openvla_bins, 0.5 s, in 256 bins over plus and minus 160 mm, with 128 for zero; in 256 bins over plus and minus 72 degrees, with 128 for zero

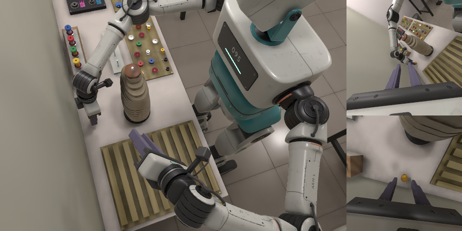R -339 4 1076, -19 44 88, 46 83 -31, 50. L -90 56 680, -50 -44 74, 65 37 66, 25. Base. Camera 1057, 8 -39 -92

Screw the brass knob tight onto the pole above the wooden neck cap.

122 143 159 128 128 128 100 128 128 128 128 128 128 50 128 128 128
